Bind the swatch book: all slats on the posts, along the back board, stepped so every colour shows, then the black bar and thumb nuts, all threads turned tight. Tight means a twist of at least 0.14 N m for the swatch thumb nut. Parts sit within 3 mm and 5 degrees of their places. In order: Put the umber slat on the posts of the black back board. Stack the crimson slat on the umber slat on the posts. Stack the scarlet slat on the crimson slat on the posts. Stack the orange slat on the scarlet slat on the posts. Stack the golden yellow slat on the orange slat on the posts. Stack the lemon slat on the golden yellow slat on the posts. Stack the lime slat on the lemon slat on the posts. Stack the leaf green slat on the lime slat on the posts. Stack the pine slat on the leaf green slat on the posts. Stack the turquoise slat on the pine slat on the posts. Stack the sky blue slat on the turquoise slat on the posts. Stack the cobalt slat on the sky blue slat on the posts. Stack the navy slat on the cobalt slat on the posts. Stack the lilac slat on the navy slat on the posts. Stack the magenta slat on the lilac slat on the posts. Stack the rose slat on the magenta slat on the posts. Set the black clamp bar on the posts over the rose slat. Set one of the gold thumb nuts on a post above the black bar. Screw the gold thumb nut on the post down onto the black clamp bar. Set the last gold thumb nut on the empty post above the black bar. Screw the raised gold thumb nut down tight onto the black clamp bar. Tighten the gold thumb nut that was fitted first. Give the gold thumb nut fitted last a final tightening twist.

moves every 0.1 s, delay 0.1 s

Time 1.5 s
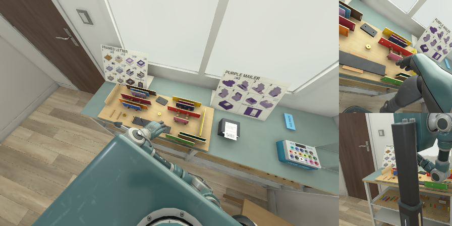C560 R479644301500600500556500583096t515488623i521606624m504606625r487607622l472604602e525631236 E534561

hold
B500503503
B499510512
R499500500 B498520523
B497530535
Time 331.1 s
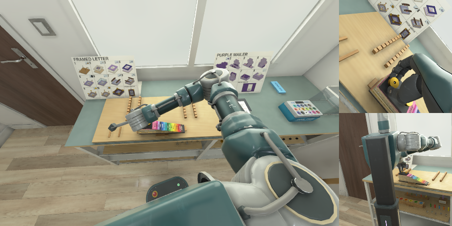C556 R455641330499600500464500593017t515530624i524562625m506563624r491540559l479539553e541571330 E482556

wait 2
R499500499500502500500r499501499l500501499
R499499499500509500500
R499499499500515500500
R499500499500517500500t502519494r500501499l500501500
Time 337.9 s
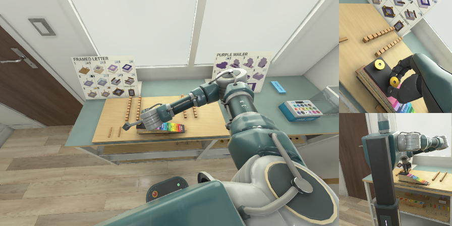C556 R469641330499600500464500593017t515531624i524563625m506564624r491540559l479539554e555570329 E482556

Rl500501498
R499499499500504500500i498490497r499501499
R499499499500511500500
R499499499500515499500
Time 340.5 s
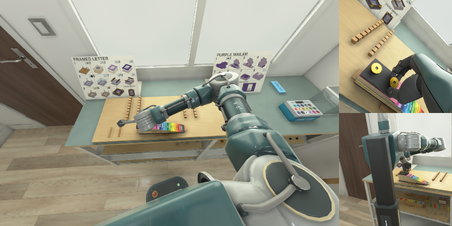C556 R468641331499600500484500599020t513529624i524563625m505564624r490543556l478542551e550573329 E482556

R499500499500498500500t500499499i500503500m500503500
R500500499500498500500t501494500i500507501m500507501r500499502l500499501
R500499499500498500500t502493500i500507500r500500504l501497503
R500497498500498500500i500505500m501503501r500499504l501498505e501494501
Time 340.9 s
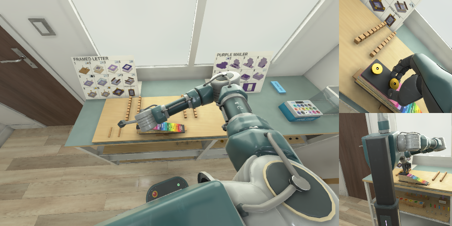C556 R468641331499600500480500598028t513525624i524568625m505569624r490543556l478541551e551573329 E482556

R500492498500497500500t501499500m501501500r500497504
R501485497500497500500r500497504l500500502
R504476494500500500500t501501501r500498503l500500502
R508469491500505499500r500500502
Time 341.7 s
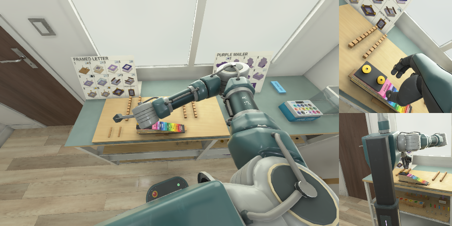C556 R473623326499600500488500599036t515521625i524572625m506573625r490539565l478539558e553564330 E482556

R503490496500504499500
R500497498
hold
hold
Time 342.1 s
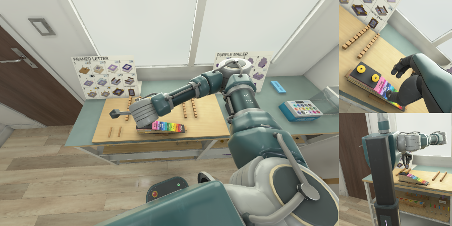C556 R475617324499600500495500600036t515521625i524572625m506573625r490540566l479539559e552562331 E482556

R492506501500497500500
R484513503500493500500
R475521505500489500500
R468527506500486500500
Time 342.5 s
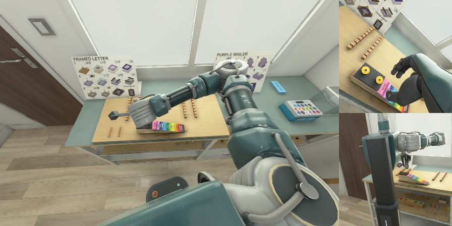C556 R471621326500600500488500599036t515521625i524572625m506573625r490540566l479539559e551563331 E482556

R466529507500485500500e482510500
R468527507501486501500e484508500
R476520505501489501500
R485513502500493500500
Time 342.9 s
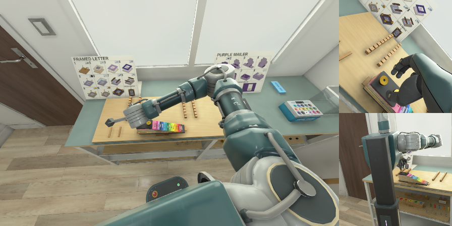C556 R458633329500600500468500595036t515521625i524572625m506573625r490540566l479539559e543567331 E482556

R492506500500496500500
R497502499
hold
hold
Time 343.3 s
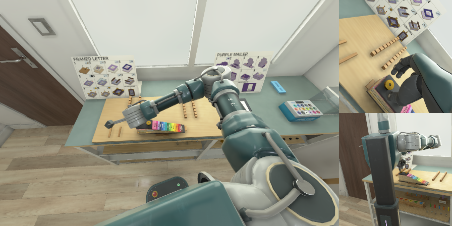C556 R455635330500600500464500593036t515521625i524572625m506573625r490540566l479539559e541569331 E482556

R500504499500501501500
R500508499
R500510499
R500510500
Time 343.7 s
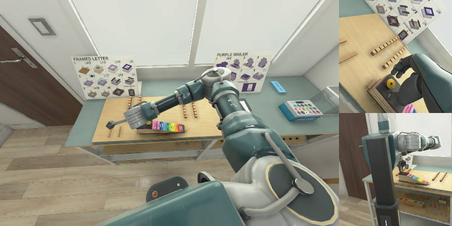C556 R455637330499600500464500593036t515521625i524572625m506573625r490540566l479539559e542570330 E482556

R499508499
R499506499
hold
hold
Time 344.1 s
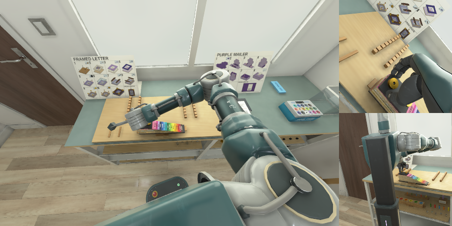C556 R455641330499600500464500593036t515521625i524572625m506573625r490540566l479539559e541572330 E482556

hold
Rt500507499i500495500m500495500
Rt500512499i500489500m500489500
Rt500502500i500499500m500499500
Rt501507498i499498499m500498499r500500499l500500499
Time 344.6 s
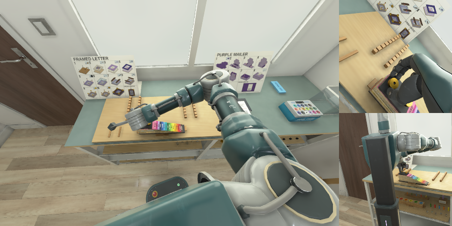C556 R455641330499600500464500593023t515527624i524565625m506565625r490540566l479539559e541572330 E482556

Rt501514496i499496498m500497498r500500497l500500497
R500500499t502520494i499492498m499492497
Rt502518494r500500497l501500497
Rt502518494i499493498m500491497r500500497
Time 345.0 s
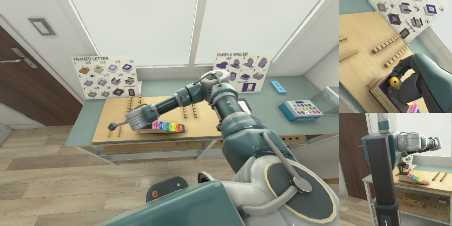C556 R455641330499600500464500593019t515531623i523564624m506566624r490540563l479539557e541572330 E482556

Ri499492498m500491497l501501498
Rr500500497l500500498
Rt501518494l500500498
Rr499500497l500500498
hold
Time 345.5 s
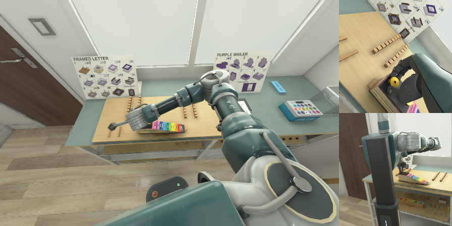C556 R455641330499600500464500593018t516531623i523564624m506565624r491540559l479539553e541572330 E482556

hold
R499499499500504500500m500492497r500501499l500501499
R499499499500511500500
R499499499501516500500e486505499
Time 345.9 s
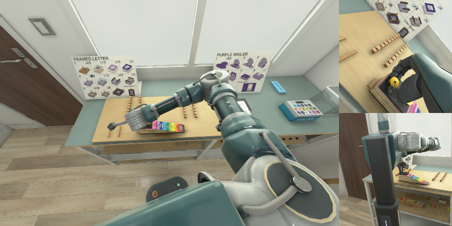C556 R455641330499600500468500595018t515531623i523564624m506565624r490540557l479540552e541573330 E482556

R499499499501518500500r500501499l500501499
R500499499500516500500
R500499499500513500500
R500499499500510499500t506518494i499494498r500502499
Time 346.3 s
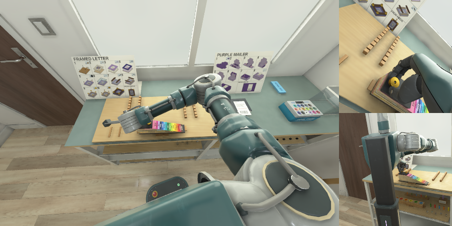C556 R455641330498600500492500600017t512532623i523563624m507565624r490541556l478541551e536576329 E482556

R500499499500510499500
R500499499500510500500
R500499499500510500500t508518494
R501499499500508500500e493501499
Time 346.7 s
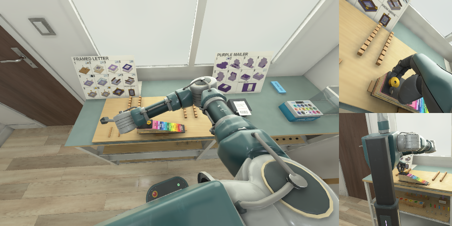C556 R455641330499600500506500600017t510532623i524563624m507566624r490543556l478541551e532578328 E482556

R500500499500498500500t510518494m499490496
hold
R500499499t511518494
hold
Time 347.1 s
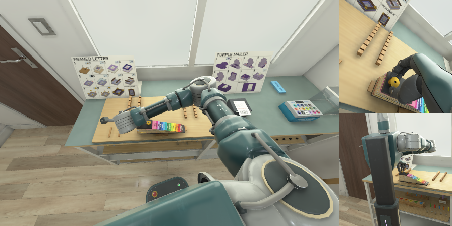C556 R455641330499600500505500600017t511532623i524563624m506566624r490543556l478541551e532578328 E482556

hold
R500499499500498500500t511519494
R500499499500495500500
R500499499501492500500
R500499499501490500500t508514496i498495499m500493498
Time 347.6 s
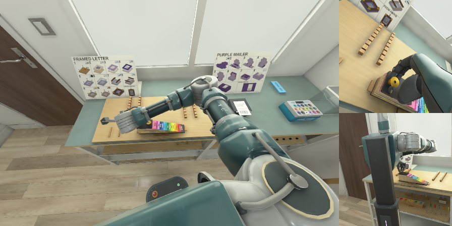C556 R455641330499600500500500600017t513532623i524563624m506565624r490543556l478541551e533577328 E482556

R500499499500490500500t502505499i499498500m500498500
R500499500500492500500t498500500i500500499m500501500
R500500499500495500500t498499500i500501500m500502500
R500500499500497500500t499499500i500502500m500502500
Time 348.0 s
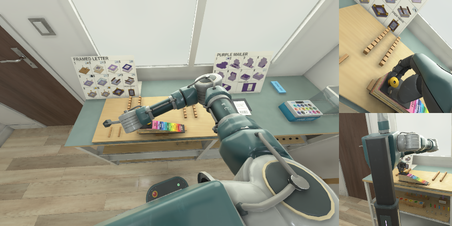C556 R455641330499600500486500599020t514530624i524564624m506566625r490543556l478541551e536575329 E482556

R500500499500498500500t499498499i500502500m500503500
R500499500500498500500t500494499i500505500m500506500r500499501l500499501
R499497499500498500500t501492500i500505500m500504500r500499502
R500494498500497500500i500505501r500498506l500499504
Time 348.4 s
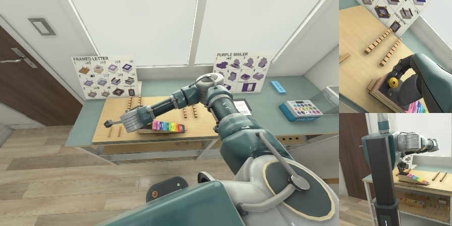C556 R455640330499600500483500599030t513525623i524568624m506571625r490542556l478541551e538575329 E482556

R503488497500497500500t501497501r500499504
R508482496500498500500m500501501l501499506
R517475494500502500500r500498503
R527470491500506500500t501501500r500498503l501499504e521485502
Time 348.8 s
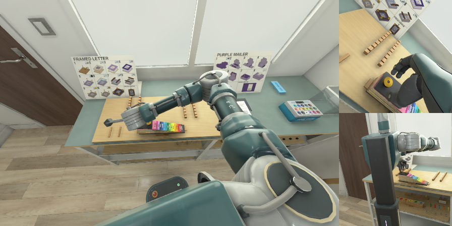C556 R458634329498600500480500598037t514520624i524572625m506573625r490541561l478539557e540572330 E482556

R534467489500509500500r500499503l500500502e523483501
R535467489500510499500l500500501e522485500
R528473491500508499500r500501501e518489499
R519481493500506499500r500501501e514491500
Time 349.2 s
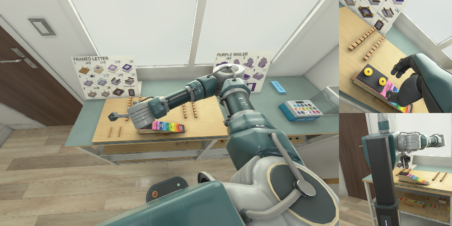C556 R472621325498600500493500600037t515521624i524572625m506573626r490539564l479539559e550566330 E482556

R510490496r500501501
hold
hold
hold
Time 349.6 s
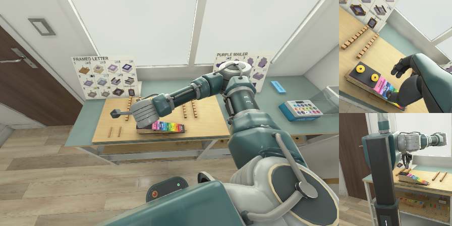C556 R476617324499600500496500600037t515521624i524572625m506573626r491540566l479539559e553564330 E482556

R499500498
hold
R499500498
R499500498
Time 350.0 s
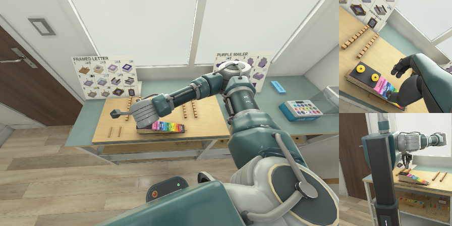C556 R476617324499600500496500600037t515521624i524572625m506573626r491540566l479539559e553564330 E482556

hold
hold
hold
hold
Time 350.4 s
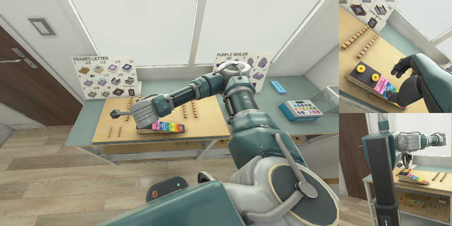C556 R476617324499600500496500600037t515521624i524572625m506573626r491540566l479539559e553564330 E482556

done
